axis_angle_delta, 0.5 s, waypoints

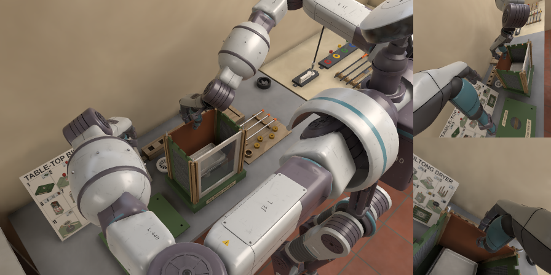R 547 198 264, 5 -1 -100, 100 -4 5, 18, tips 21 39 153, 30 77 155, 6 77 154. L 458 519 427, 0 0 -100, -71 71 0, 119, tips 22 14 152, 30 -130 154, 6 -130 154. Base. Camera -192 769 1241, 50 -43 -75, -66 -75 0

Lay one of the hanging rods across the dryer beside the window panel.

right position: 0.0 0.0 8.8; gripper: 1.7; thumb: 0.0 0.0 0.0; index: 0.0 -0.1 0.0; middle: 0.0 0.1 0.0
left position: 0.0 0.0 0.0
base: 0.0 0.0 0.0
